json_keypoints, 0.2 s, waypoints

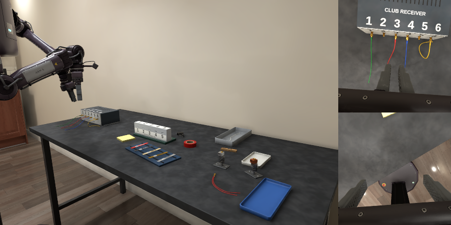R 375 12 254, 0 0 -100, 0 -100 0, 110. L 331 445 179, 23 11 -97, 46 -89 1, 14. Base. Camera 389 -1187 406, 34 91 -21, 93 -36 -3
{"right": {"points": [375.3, 11.9, 374.0, 375.1, 76.7, 253.9, 375.1, -53.3, 254.1]}, "left": {"points": [303.1, 431.7, 295.3, 338.7, 430.2, 179.4, 323.0, 460.5, 179.3]}, "base": [0.0, 0.0, 0.000]}

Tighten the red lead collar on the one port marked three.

{"done": true}
